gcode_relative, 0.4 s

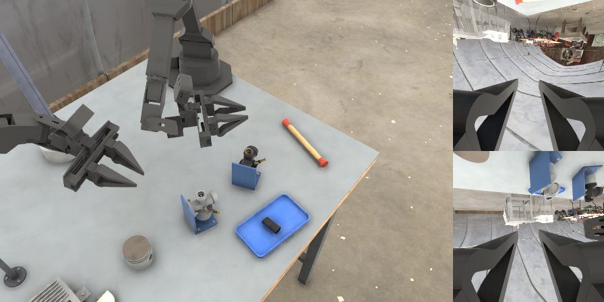R 355 3 183, 88 35 -32, -37 93 0, 28. L 393 276 182, 64 77 4, -77 64 0, 28. Camera 777 -199 748, -44 49 -75, 75 66 -1

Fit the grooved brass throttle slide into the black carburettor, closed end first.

T1 G91 G1 X0.0 Y0.1 Z0.0
T2 G91 G1 X-10.7 Y16.6 Z14.3 A-0.2 B0.1 C1.2 S27.8
